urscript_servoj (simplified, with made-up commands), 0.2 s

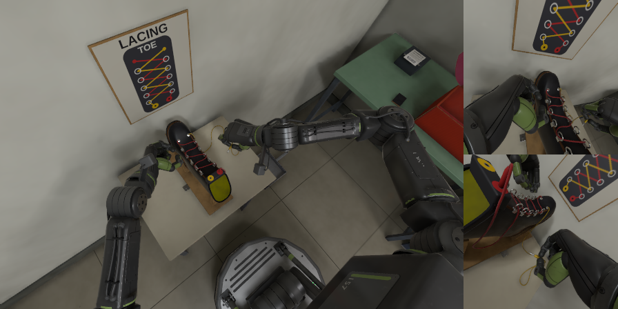R joints 76 44 -85 108 43 -56 45, 544 -113 128, 19 -2 -98, 87 47 16, 0, tips 18 36 106, 19 52 107, 7 44 64, -10 42 57, -22 41 52. L joints 55 33 -50 86 74 -49 57, 596 49 173, -10 -81 -58, -99 1 15, 5, tips 18 -32 107, 18 -62 108, 6 -43 74, -10 -40 66, -22 -39 59. Torso joints 235. Base. Camera 314 154 800, 27 -34 -90, -62 -78 11
right: servoj([1.3178, 0.7682, -1.4795, 1.8871, 0.7463, -0.9833, 0.7938])
right: rq_move(255)
right: set_thumb([0.018, 0.036, 0.106])
right: set_index([0.019, 0.052, 0.107])
right: set_middle([0.007, 0.044, 0.064])
right: set_ring([-0.010, 0.042, 0.057])
right: set_little([-0.022, 0.041, 0.052])
left: servoj([0.9592, 0.5801, -0.8746, 1.4934, 1.2868, -0.8619, 0.9958])
left: rq_move(241)
left: set_thumb([0.018, -0.032, 0.107])
left: set_index([0.018, -0.062, 0.108])
left: set_middle([0.006, -0.043, 0.074])
left: set_ring([-0.010, -0.040, 0.066])
left: set_little([-0.022, -0.039, 0.059])
set_torso([0.235])
set_base([0.000, 0.000, 0.0000])

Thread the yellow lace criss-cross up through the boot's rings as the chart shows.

right: servoj([1.3551, 0.7105, -1.4710, 1.8305, 0.6666, -1.0799, 0.9355])
right: rq_move(254)
right: set_thumb([0.018, 0.039, 0.105])
right: set_index([0.020, 0.049, 0.105])
right: set_little([-0.021, 0.041, 0.052])
left: servoj([0.9719, 0.5839, -0.9020, 1.4934, 1.2891, -0.8438, 1.0094])
left: set_middle([0.007, -0.043, 0.074])
left: set_ring([-0.010, -0.040, 0.067])
left: set_little([-0.021, -0.039, 0.059])
set_torso([0.233])
set_base([0.000, 0.000, -0.0001])
